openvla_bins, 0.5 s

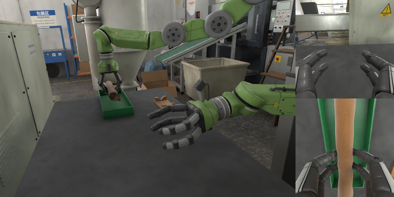R -177 -38 987, 6 94 33, 96 -15 25, 20, tips 18 -17 146, 18 19 146, -18 18 146, -18 -18 146. L 30 75 501, -94 30 -18, -26 -26 93, 79, tips 18 48 147, 18 -48 147, -18 -48 146, -18 48 147. Base. Camera 358, -5 -94 -33

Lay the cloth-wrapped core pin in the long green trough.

129 139 131 128 128 128 11 128 128 128 128 128 128 128 128 128 128 128 128 128 128 128 128 128 128 161 128 128 128 128 128 128 128 128 128 128 128 128 128 128 128
